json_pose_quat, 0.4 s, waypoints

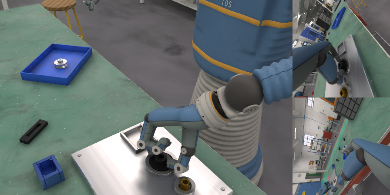R 487 -446 257, 36 93 4, 85 -31 -43, 154, tips 26 -17 196, 37 167 198, 7 168 200, -22 168 194. L 746 367 15, 39 7 -92, -28 96 -4, 23, tips 29 -41 176, 31 -110 178, 11 -70 120, -19 -64 107. Camera 1078 784 628, -45 -67 -59, -83 56 1
{"right": {"position": [0.487, -0.446, 0.257], "rotation": [0.527, -0.644, -0.258, -0.491], "gripper": 0.154, "thumb": [0.026, -0.017, 0.196], "index": [0.037, 0.167, 0.198], "middle": [0.007, 0.168, 0.200], "ring": [-0.022, 0.168, 0.194]}, "left": {"position": [0.746, 0.367, 0.015], "rotation": [0.204, -0.140, 0.969, 0.008], "gripper": 0.023, "thumb": [0.029, -0.041, 0.176], "index": [0.031, -0.110, 0.178], "middle": [0.011, -0.070, 0.120], "ring": [-0.019, -0.064, 0.107]}}

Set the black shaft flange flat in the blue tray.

{"left": {"position": [0.746, 0.367, 0.012], "rotation": [0.204, -0.141, 0.969, 0.007], "gripper": 0.014, "thumb": [0.029, -0.045, 0.176], "index": [0.031, -0.101, 0.178]}}
